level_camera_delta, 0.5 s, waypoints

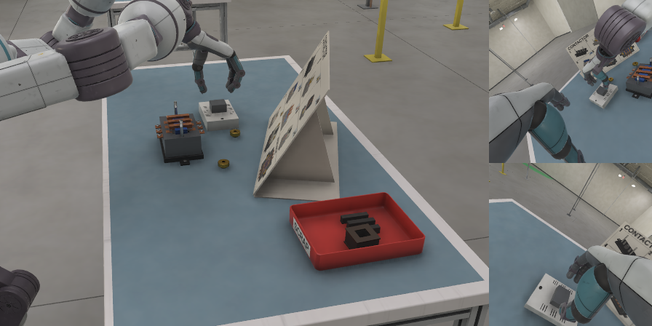R -79 571 1472, 0 100 1, 97 -1 24, 55, tips 22 20 153, 33 95 155, 9 96 154. L -247 436 1653, 0 100 0, -99 0 15, 119, tips 21 14 152, 30 -130 154, 6 -130 154. Base. Camera 676, 0 49 87, 100 0 0

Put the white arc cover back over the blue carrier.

R501550501500500500499t500500500i500500500m500500500 L500500500 B500500500
